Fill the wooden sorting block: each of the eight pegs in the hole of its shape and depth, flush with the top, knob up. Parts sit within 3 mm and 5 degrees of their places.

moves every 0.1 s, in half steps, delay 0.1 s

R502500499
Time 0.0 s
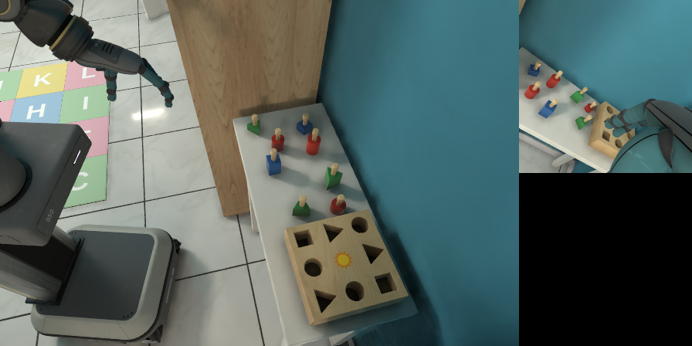C557 R445594355500600500600500493081t513490603i518589604m503590605e341539343

B503499501
B512496504
B524492509
B536488513
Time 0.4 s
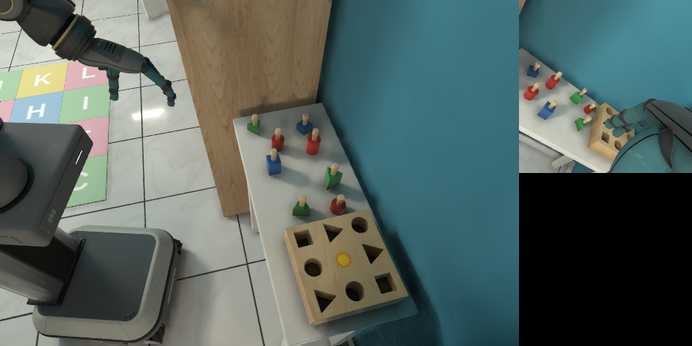C557 R447593354500600500600500494081t513490603i518589604m503590605e343539343

B546485517
B554482520
B559481522
B562480523
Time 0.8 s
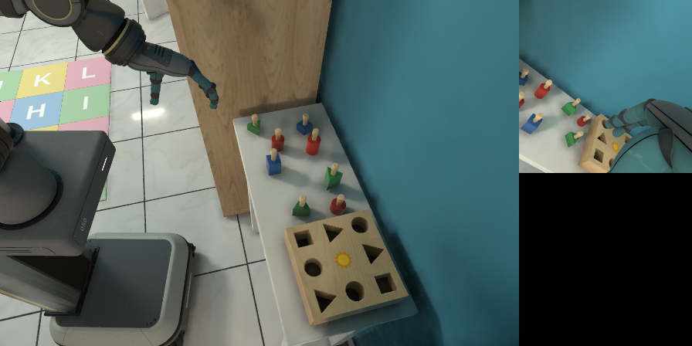C557 R467594352500600500600500499081t513490603i518589604m503590605e361539336

B563480523
B561481522
B555482520
B548484518
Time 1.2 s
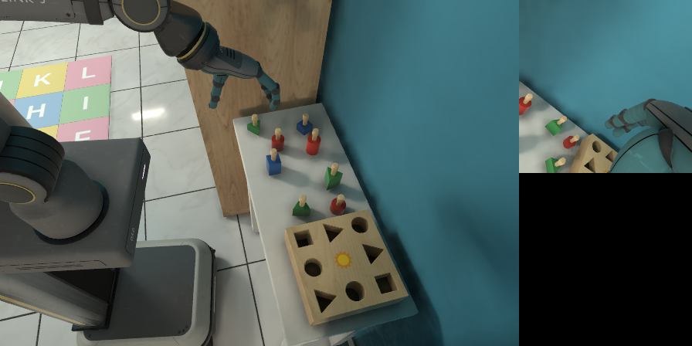C557 R491594351500600500600500506081t513490603i518589604m503590605e387539328

B539487514
B528491510
B515495506
hold
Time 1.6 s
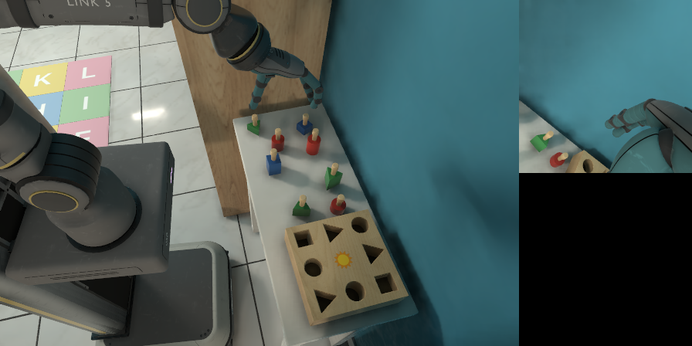C557 R505594351500600500600500509081t513490603i518589604m503590605e404539323

hold
hold
hold
hold
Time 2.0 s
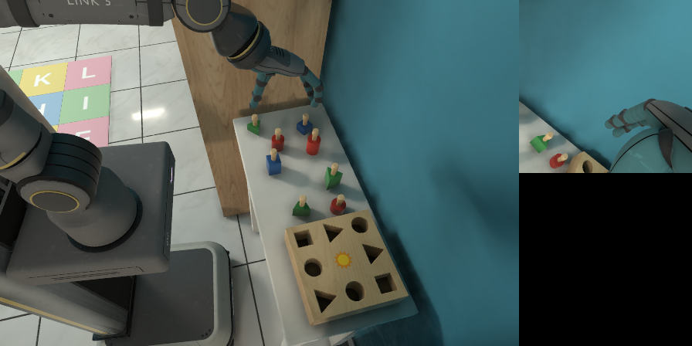C557 R505594351500600500600500510081t513490603i518589604m503590605e405539323

R502502499
R502510499e500510500
R502522499e500522500
R502536499e500538500
R502548499e500548500
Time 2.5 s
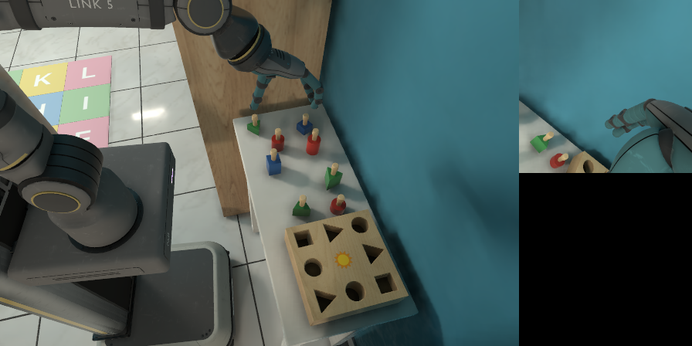C557 R506595351500600500600500510081t513490603i518589604m503590605e405540323

R502560499e500554500
R502566499e500556500
R502564499e500556500
R502560499e500556500
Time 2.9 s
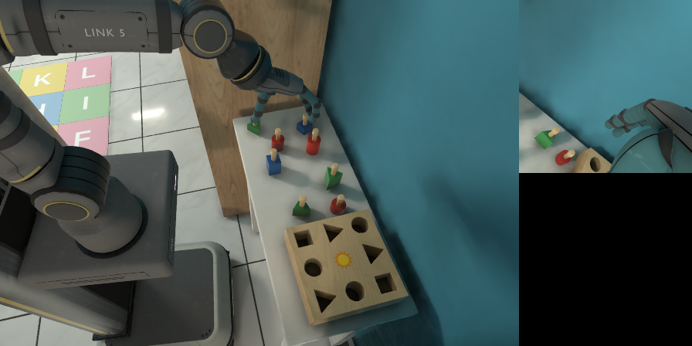C557 R506604351500600500600500510081t513490603i518589604m503590605e405548323

R502556499e500556500
R502556499e500556500
R502556499e500556500
R502554499e500556500
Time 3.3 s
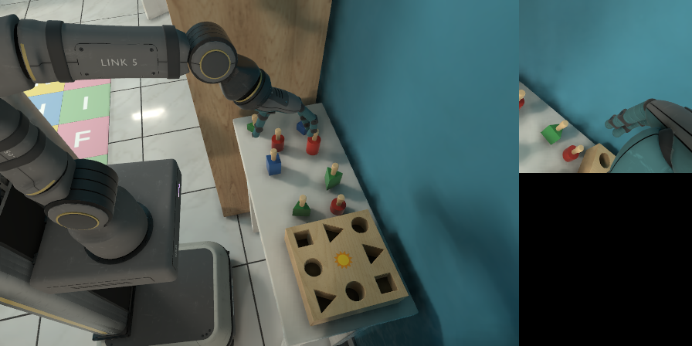C557 R506613351500600500600500510081t513490603i518589604m503590605e405557323

R502554499e500556500
R502554499e500556500
R502556499e500556500
R502554499e500556500
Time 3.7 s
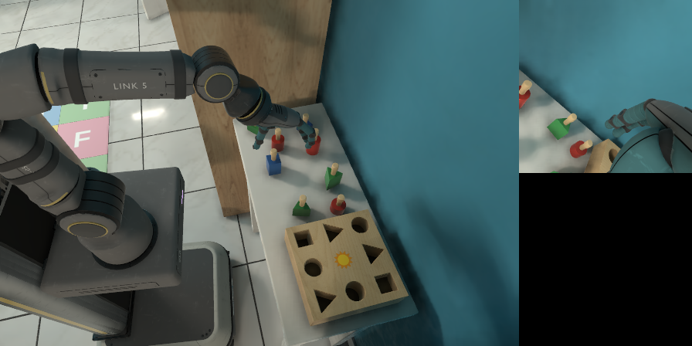C557 R506622351500600500600500510081t513490603i518589604m503590605e405566323

R502554499e500556500
R500554500e500556500
R500554500e500556500
R500552500e500556500
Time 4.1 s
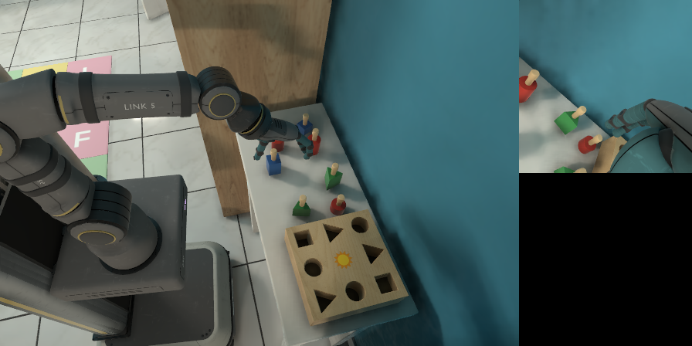C557 R506631351500600500600500510081t513490603i518589604m503590605e405576323

R502544499e499556498
R502532499e499544498
R502518499e500528500
hold
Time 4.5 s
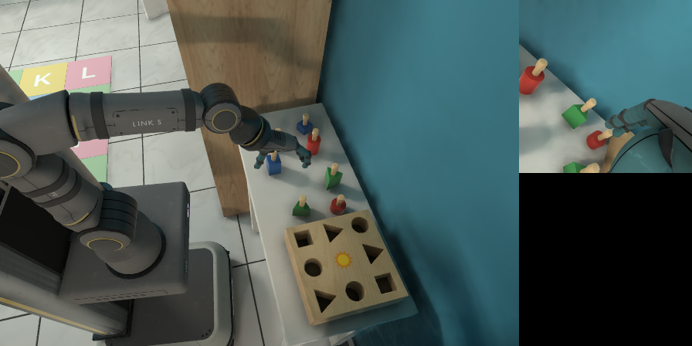C557 R506639351500600500600500510081t513490603i518589604m503590605e405584323

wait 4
Ri501500500m501500500
Ri502500500
Rm502500500
hold
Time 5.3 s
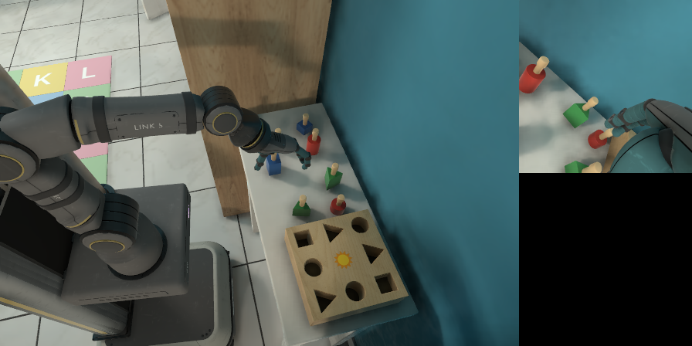C557 R506640351500600500600500510081t513490603i519589604m504590605e405586323

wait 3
R514500495t500502501i500495501m500497500
R530502490t500508501i500489501m500492500
R561508484t500512501i500486501m500488500
R586516478t500512501i500488500m500488500
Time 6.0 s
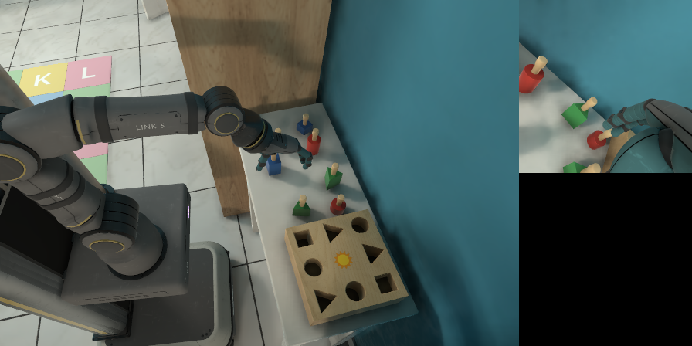C557 R507640351500600500600500510081t513491604i520584605m505587605e407586323

R604530475i500489500m500488500
R611542471t500506499i500489500m500488500
R611552471t500503498i500490500m500488500
R605558473t500506499i500495500m500493500
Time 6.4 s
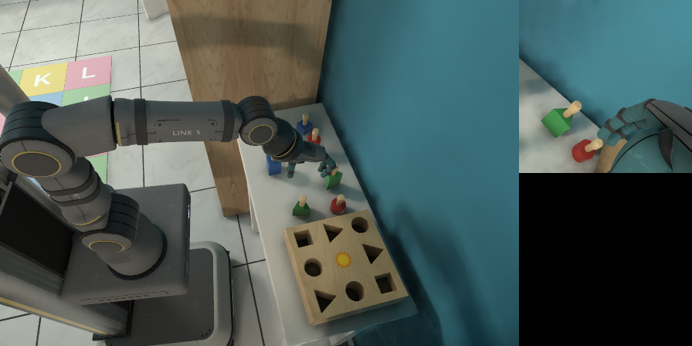C557 R522644347500600500600500510053t513504605i520568606m505571605e421585324

R589558478t500510500i500496500m500495500
R570554483t500502500
R546542488t501513498i500492498m500492498
R527532492t500503500i501500500m500498500
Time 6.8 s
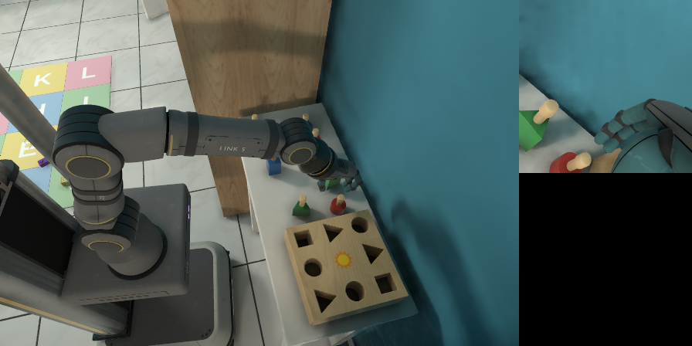C557 R536652344499600500600501510040t513511605i520562606m505564605e437588325

Rt500504500i500501500
R503508498
hold
hold
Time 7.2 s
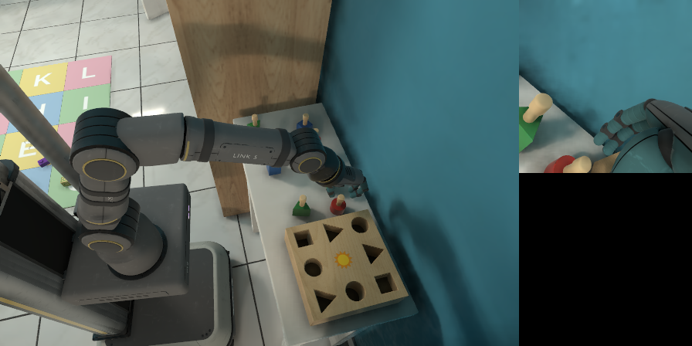C557 R541657343500600500600500510032t513516604i520561605m505561605e440589325

hold
R500518500t500505500i500495500m500494500
R500534500t500511500i500489500m500489500
R500538500t500512500i500488500m500488500
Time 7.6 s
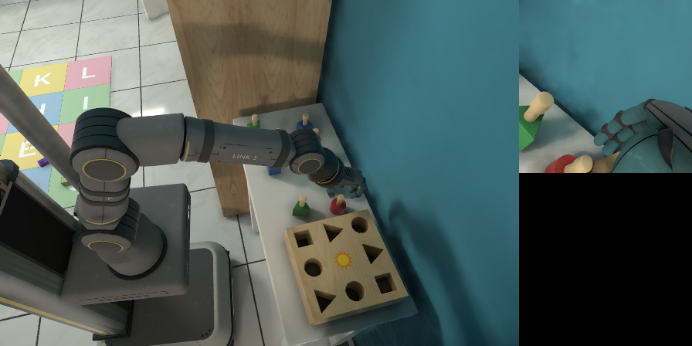C557 R541658343500600500600500510031t513517604i520560605m505560605e440589325

R500530500t500510500i500495500m500494500
Rt500504500i500496500m500496500
Rt500500499m500498499
Rt500504498i499495498m500496498
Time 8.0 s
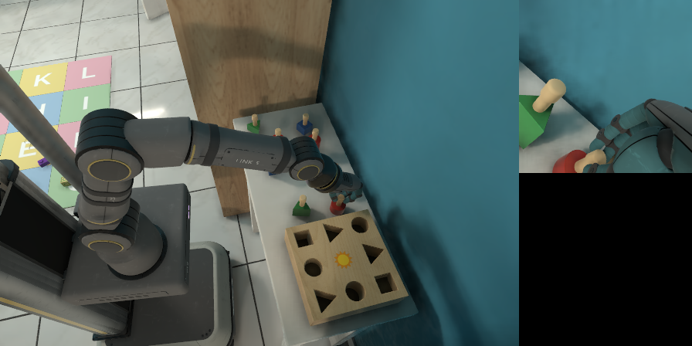C557 R540663343500600500600500510011t513527605i520551606m505550606e442590325

Rt501510496i499494497m500495497
Rt501512496i499494498m500495498
hold
hold
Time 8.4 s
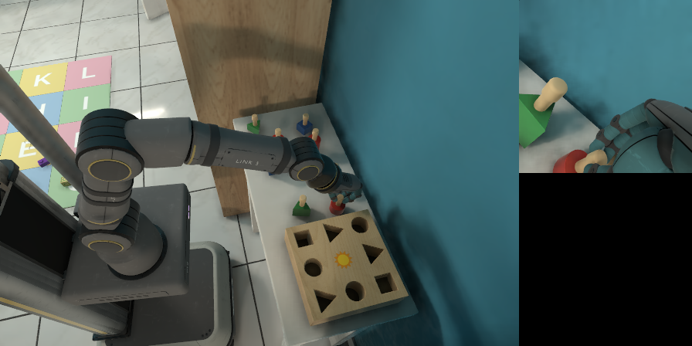C557 R540663343500600500600500510009t513528604i520550605m506549605e442590325

R502486499m499495498
R500468497501502502500
R497434492501506502500
R494408485501508502500
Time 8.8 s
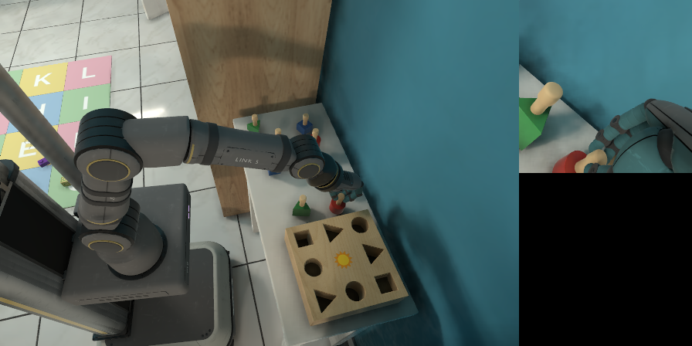C557 R540661343500600500600500509009t513528604i520550605m505549605e442589325

R485392466500510500500
R476392445500512500500
R463412421500512500500
R454438402501512502500
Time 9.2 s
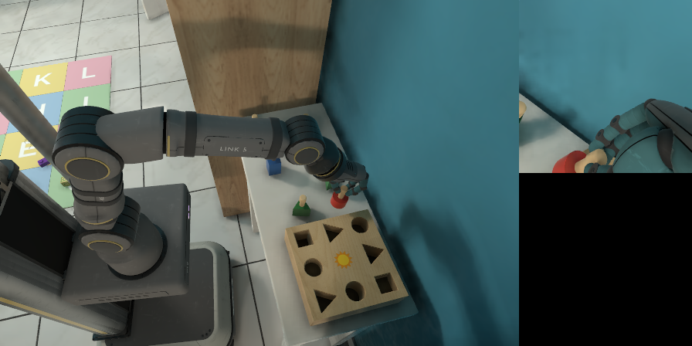C557 R538644337500600500600500503008t513528604i520550606m505548605e436587324

R446466388501510502500
R444488382501510502500
R444506382501512502500
R446518385501512502500
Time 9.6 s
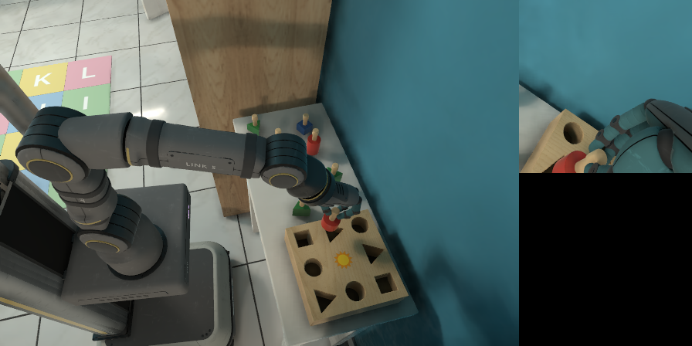C557 R531638322499600501600501498008t513528604i520550606m505548605e427585322

R454528402498512501500
R464534422498510501500
R477536452498508501500
R489530476500506500500t501510497i498493497m500496498
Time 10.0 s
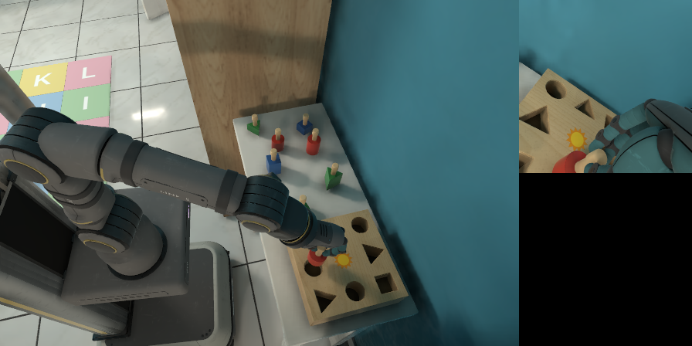C557 R523642305499600501600501492008t513528604i520550606m505548605e421585321

R496520491
hold
hold
hold
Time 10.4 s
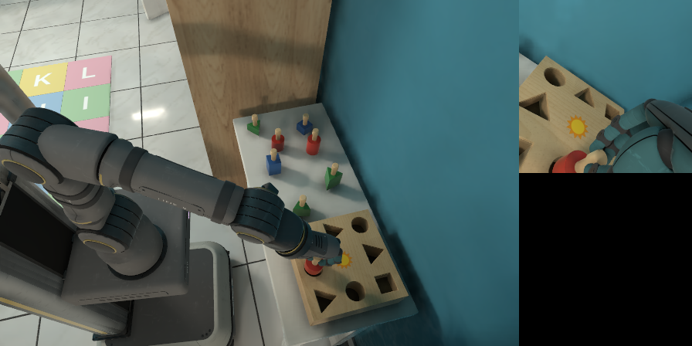C557 R521646302499600501599501489008t513528604i519549605m505548605e421585321

hold
R503502500
R501504502498500497500
R501508502
R498510501498500497500
R500514500
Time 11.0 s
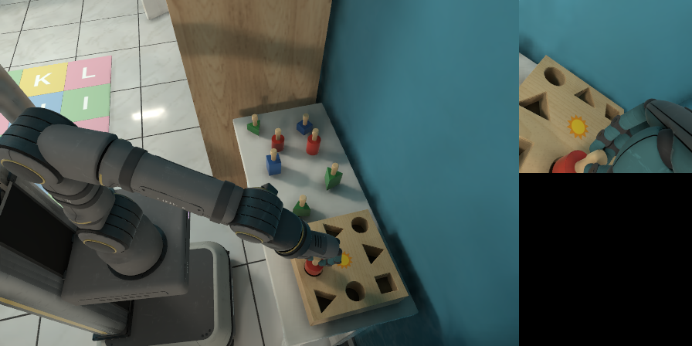C557 R521647302501600500599499489008t513528604i519549605m505548605e420585321

R500514500
R502516499
R502516499
R500516500
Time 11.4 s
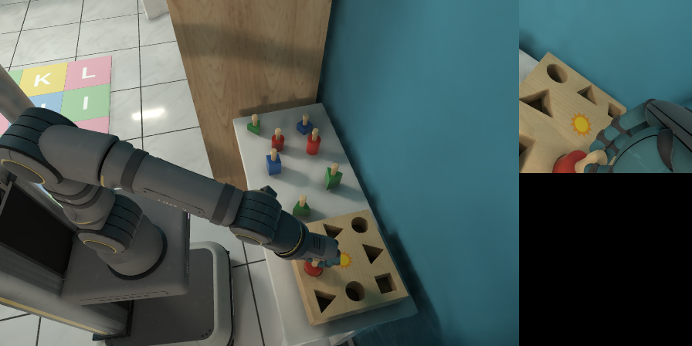C557 R521649302501600500599499489008t513528604i519549605m505548605e420585321

R500514500
R500514500
R502514499
R502516499
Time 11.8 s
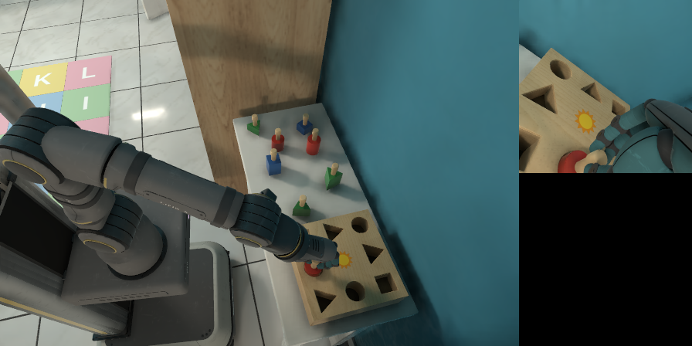C557 R521652302501600500599499489008t513528604i519549605m505548605e421585321

R502516499
R500514500t500510497m500497499
R500508500
hold
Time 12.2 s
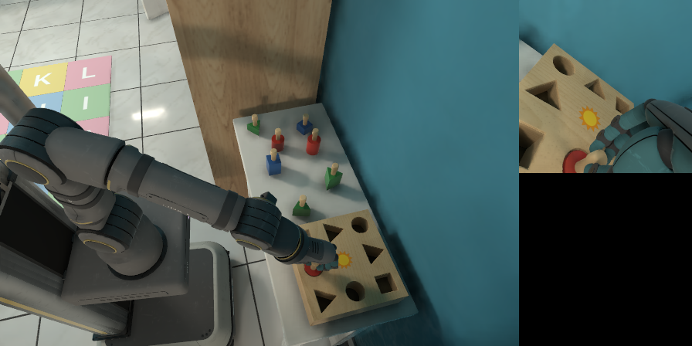C557 R521654302501600500599499489008t513528604i519549605m505548605e422585321

hold
R502500499t500505499i500496499m500498500
R502498499t500501500i500499500m500499500
R502496499t500499500i500501500m500501500
R502492499t500499500i499502500m500502500
R501480502500502500500t500498500i499502500m500503500
R500468510500506500500t500498500i500503500m500503500
